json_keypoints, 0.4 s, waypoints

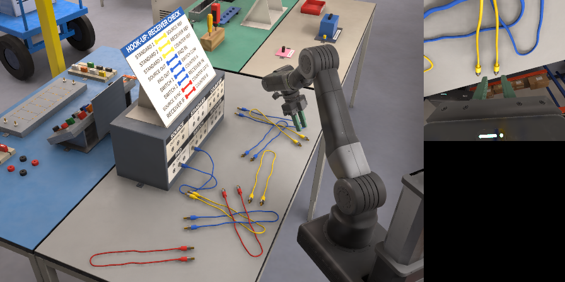R 563 -154 60, -44 -17 -88, 37 -93 0, 30. Camera -656 863 1136, 72 -36 -60, -44 -90 0
{"arm": {"points": [615.3, -133.8, 165.9, 553.6, -131.3, 60.1, 572.2, -177.5, 59.8]}}

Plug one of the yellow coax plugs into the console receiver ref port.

{"arm": {"points": [617.5, -144.7, 155.1, 556.4, -139.2, 49.0, 572.2, -186.4, 49.1]}}
